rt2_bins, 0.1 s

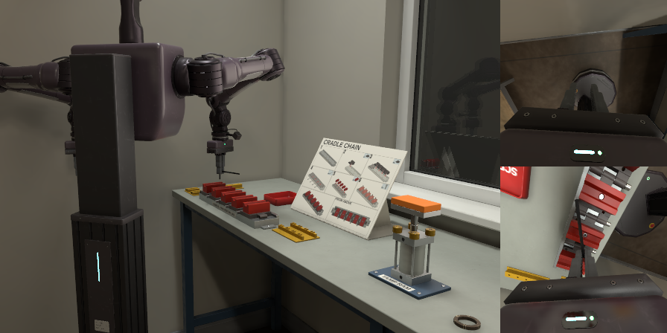R 486 -112 136, -1 0 -100, -95 30 1, 4. L 285 370 141, 0 0 -100, 57 -82 0, 26. Base. Camera -1213 -740 471, 94 28 -17, 29 -96 0

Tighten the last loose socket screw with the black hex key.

0 130 130 128 128 127 166 254 128 128 128 128 128 128 196 128 128 128
